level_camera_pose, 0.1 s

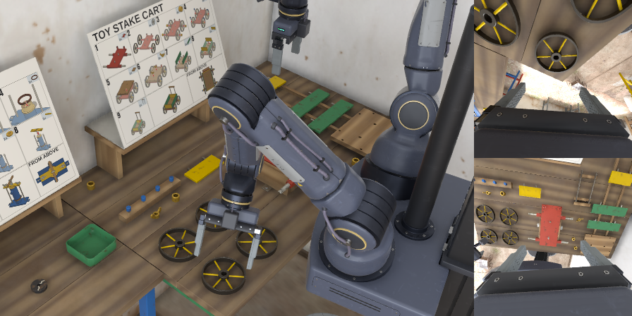R 170 810 1375, 0 100 0, 46 0 89, 110. L 33 1071 948, -16 87 -47, 97 5 -23, 110. Base. Camera 1967, 4 64 77, 100 -6 0
R543702594500600500546500589110 L508768487484587453597505477110 B500500500

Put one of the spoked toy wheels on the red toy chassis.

L509776491480585451593502464110
